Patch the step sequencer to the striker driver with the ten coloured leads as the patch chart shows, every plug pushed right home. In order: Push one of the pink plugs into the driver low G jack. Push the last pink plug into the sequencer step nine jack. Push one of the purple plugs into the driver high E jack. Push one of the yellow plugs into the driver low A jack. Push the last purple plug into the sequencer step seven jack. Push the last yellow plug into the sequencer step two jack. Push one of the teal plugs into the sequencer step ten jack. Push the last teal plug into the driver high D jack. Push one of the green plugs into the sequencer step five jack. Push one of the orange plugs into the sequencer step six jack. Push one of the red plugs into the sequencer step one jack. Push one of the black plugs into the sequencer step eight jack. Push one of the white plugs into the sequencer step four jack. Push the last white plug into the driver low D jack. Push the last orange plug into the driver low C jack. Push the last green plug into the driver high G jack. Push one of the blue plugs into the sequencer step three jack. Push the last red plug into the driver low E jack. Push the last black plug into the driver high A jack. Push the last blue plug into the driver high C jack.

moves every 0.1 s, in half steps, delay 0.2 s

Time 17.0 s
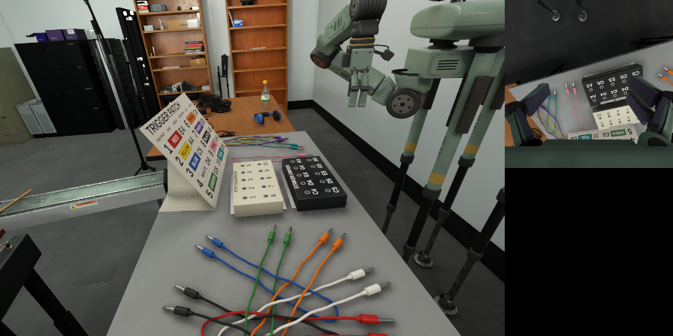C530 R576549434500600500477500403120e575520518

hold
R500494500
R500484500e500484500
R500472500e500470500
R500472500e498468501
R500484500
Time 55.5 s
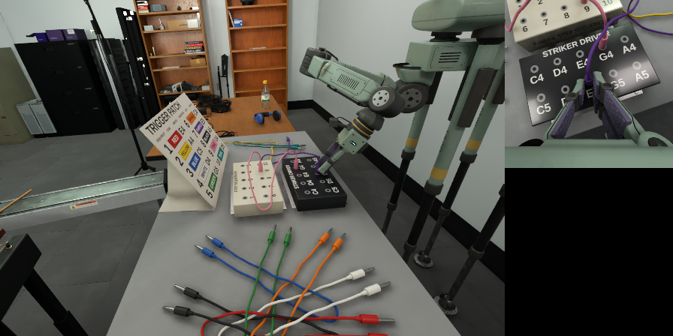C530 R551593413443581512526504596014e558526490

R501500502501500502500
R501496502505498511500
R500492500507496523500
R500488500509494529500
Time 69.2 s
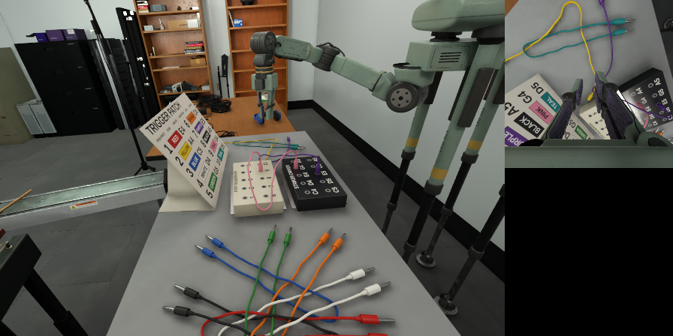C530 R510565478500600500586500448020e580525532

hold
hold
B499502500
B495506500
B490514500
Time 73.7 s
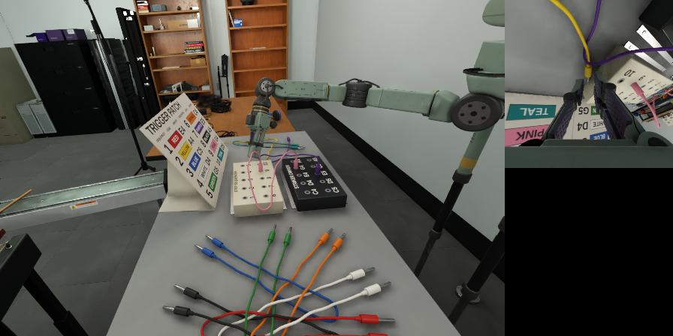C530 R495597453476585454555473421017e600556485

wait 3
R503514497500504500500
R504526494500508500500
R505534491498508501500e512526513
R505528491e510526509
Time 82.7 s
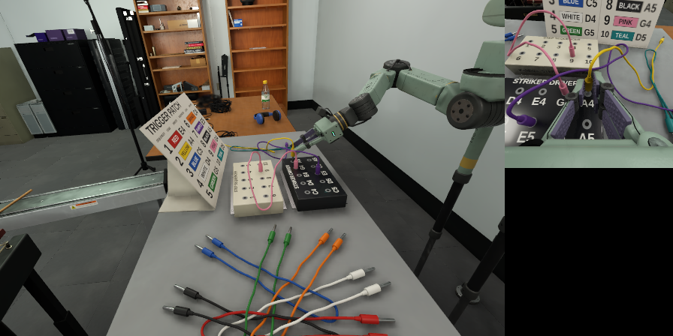C530 R535588438417555495491496600013e644539508

R498506501504502466500e469454478
R500506500502502469500e470480484
R502512499503500480500
R500522500
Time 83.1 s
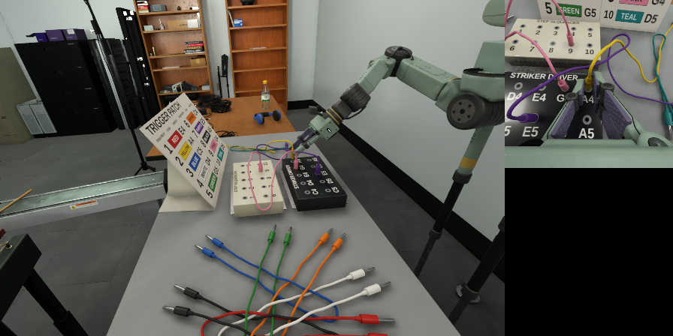C530 R534589438429570496491497600013e640530505

R500528500
R500534500
R500530500
R500522500
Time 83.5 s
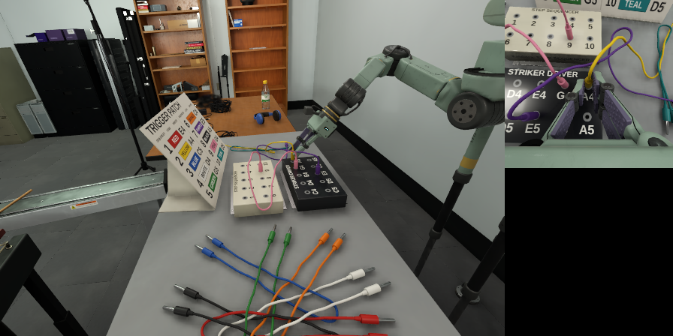C530 R535591438434575496491497600013e637530504

hold
hold
R500510500
R500502500500500500510
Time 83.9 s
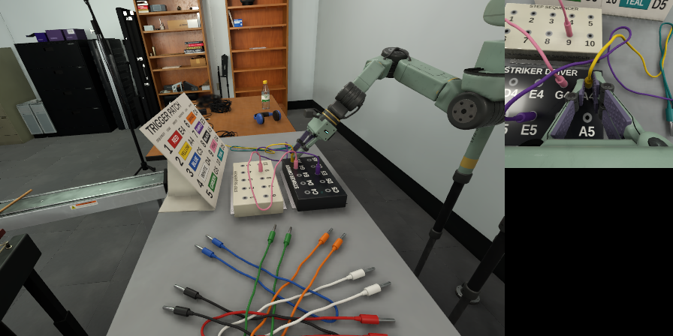C530 R535592438433574496491497600013e637532504

R500500500500500500507
hold
hold
R502496499
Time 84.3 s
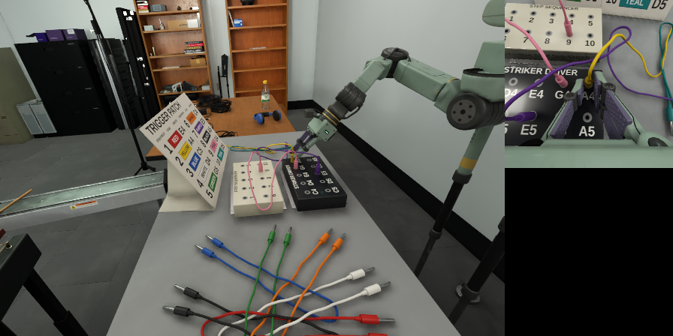C530 R535592438433574496491497600020e637532504

R511486500
R522474502
R536460503
R545452504e542492509
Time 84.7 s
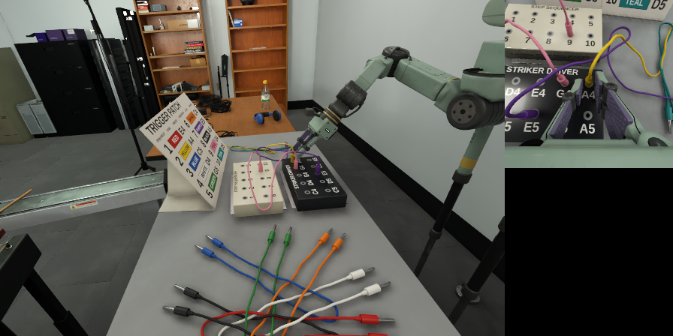C530 R536591437434575496491497600020e638531504

R543446504e540510514
R532444504e533502508
R523428510507494495500e528472495
R518410517515486490525e518466491
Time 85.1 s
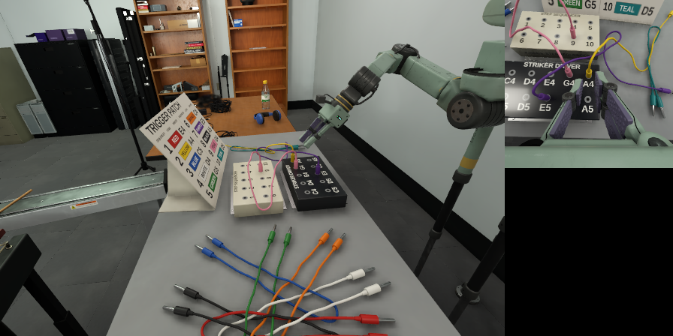C530 R545579438433575496491497600020e648529506

R509412527527474482500e491486493
R497434536533466476500e467500492
R488452546539462473500e462486485
R486464555541462473500e457490485
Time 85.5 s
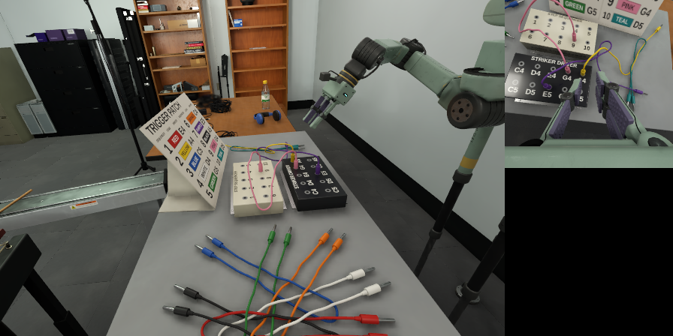C530 R547562443443582499474483595031e648525505

R482478568541462473500e457502489
R478496580541460473472e463502489
R476516590541462473500e474494489
R476532596543462472500
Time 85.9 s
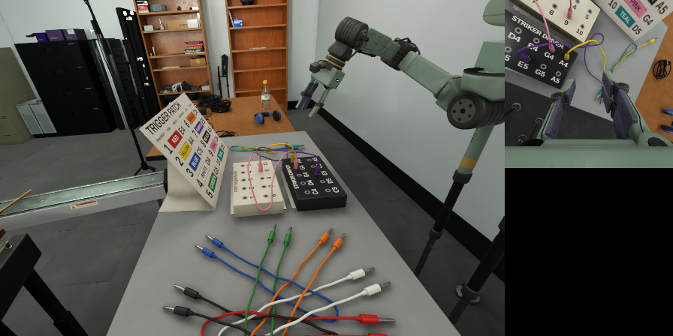C530 R544558457459591510445467577043e640524503

R476548594541462475500
R475560592541462475500
R479574586541462475500
R481582575540464475500
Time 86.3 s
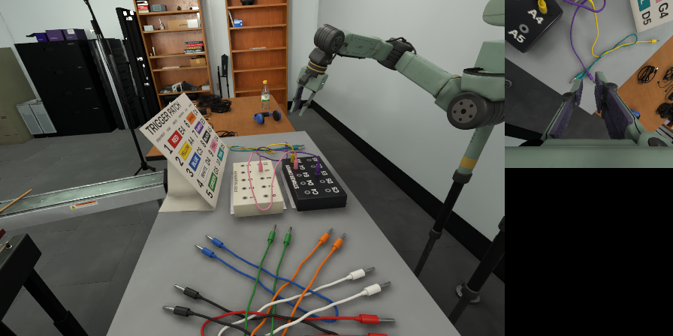C530 R540566476472592526420463547017e636524501

R484592562540464475500
R485596549536466477500
R490588530524476486500
R496578517514486492500
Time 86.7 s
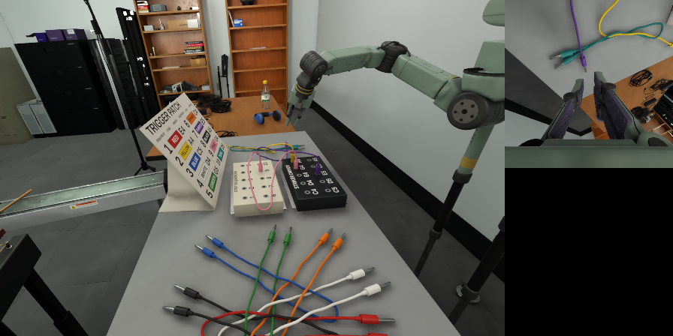C530 R537584489480588544406471517017e631527500

R499556507
R500538500
R500520500
R500510500
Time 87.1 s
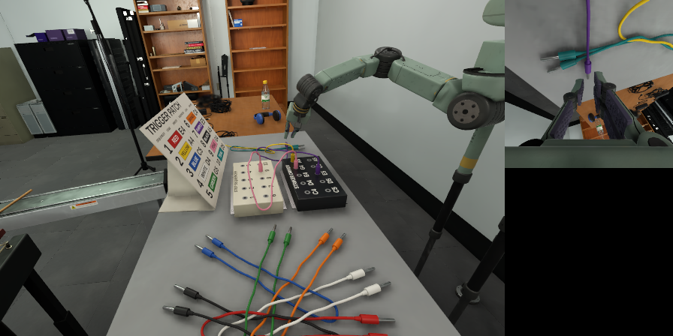C530 R536596491481586548404474509017e629531501

hold
hold
hold
hold
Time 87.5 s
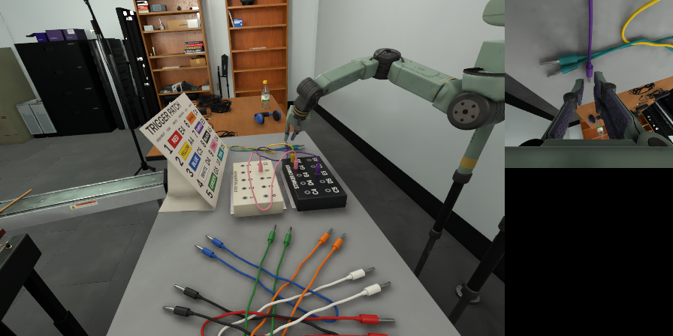C530 R536597491481586548404473509017e629532501

hold
R497510503489498500500
R494522507478494500500
R492528507481496501500
R491528499
R492524497
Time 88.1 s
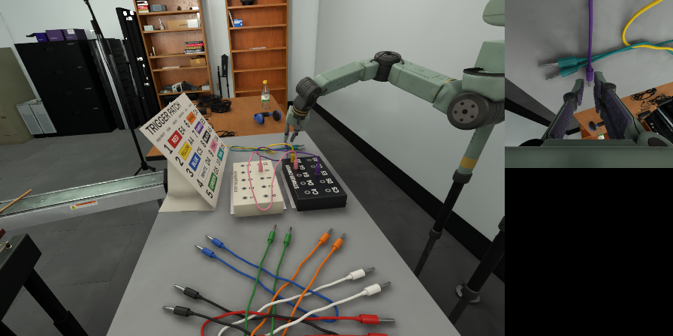C530 R535601492479590539404474510017e631536503

R495516498
R497510499
R499508498
hold
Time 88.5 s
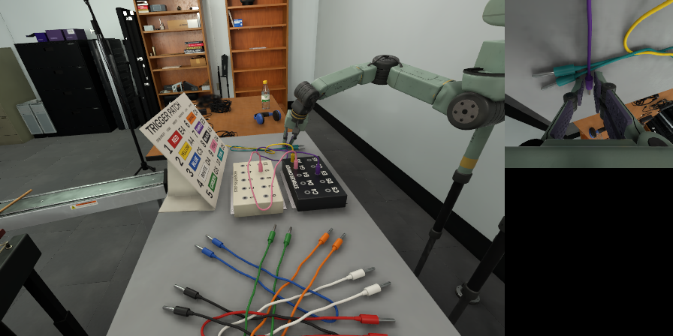C530 R534605492479590538404473510017e630538503

R500502500
R500500500500500500483
hold
R500500500
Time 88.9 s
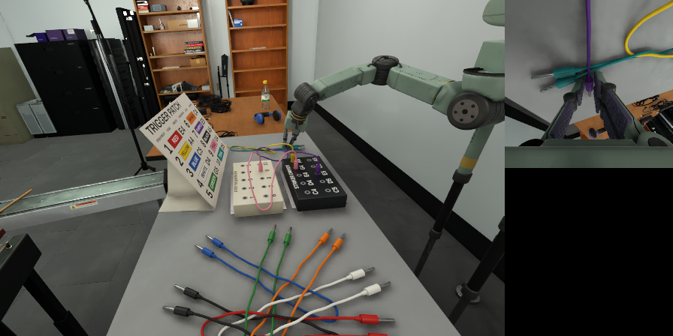C530 R534605492479590538404473510016e630538503

hold
hold
hold
hold
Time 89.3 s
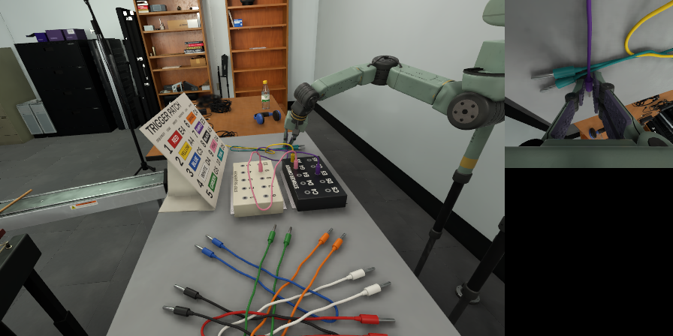C530 R534605492479590538404473510013e630538503

hold
R500484500
R500466500
R499442498497502503500e511482500
R498430496492508507500
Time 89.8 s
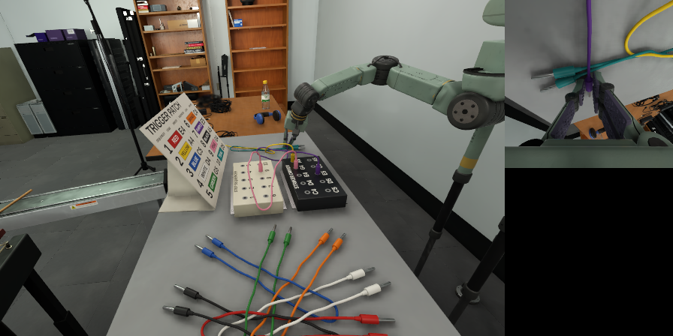C530 R534603492479590538404473510013e630537503

R500428494484516513500
R498436490480520519500
R497446486477524522500
R494452481477524522500
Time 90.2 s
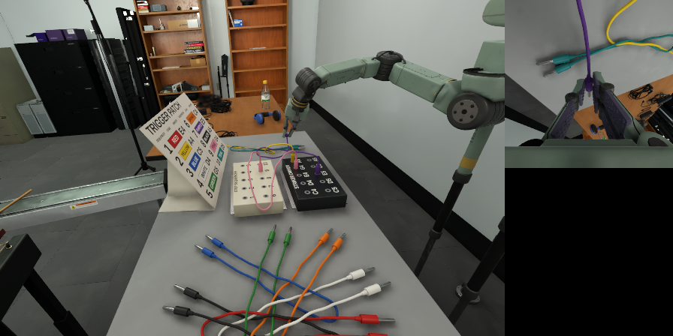C530 R534590491475591533407468519013e634533504

R493454473476524521500
R492454464476522521500
R489456457479522522500
R486456450477524522500
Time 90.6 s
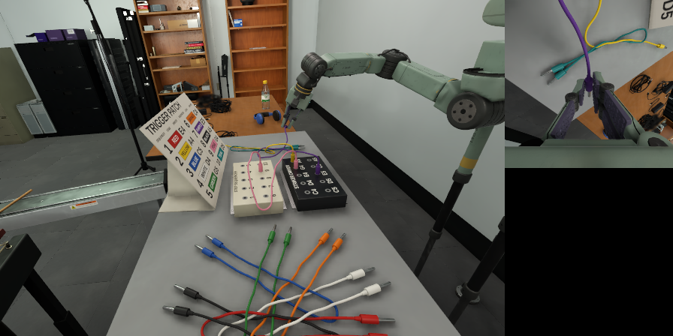C530 R533581487467591525417459537013e637533505

R484458440477524522500
R483458431477524522500
R481464426479524522500
R477466417477524522500
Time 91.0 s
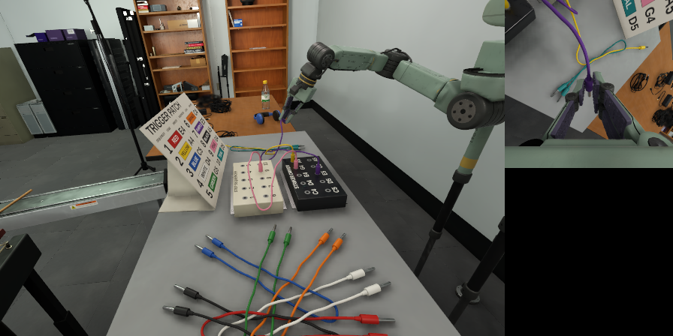C530 R530571475454587516434454559013e637533505

R475468411477522522500
R475470407477522522500
R473476401477524522500e453502480
R471480397475524523500
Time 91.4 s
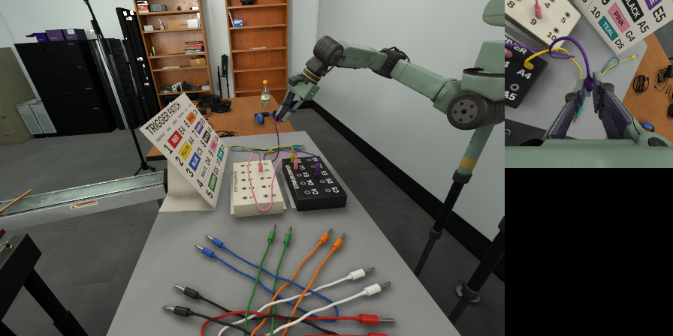C530 R525564458443581512452456576013e631531502

R471488397477522522500
R473492396477524522500
R474496398477524522500
R475500400475524523500
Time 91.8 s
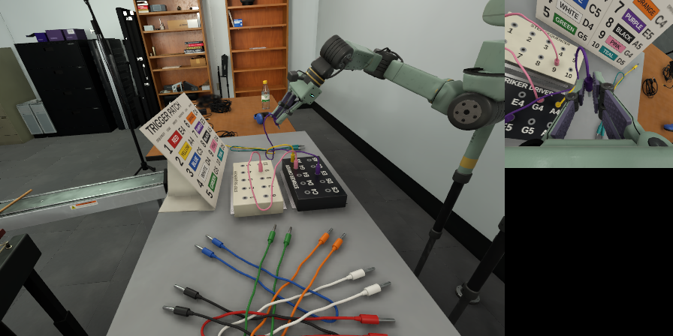C530 R518560438432573509473463589013e619531496

R476508408477524522500
R477514412477524522500
R479520422477522522500
R481528428476522525500
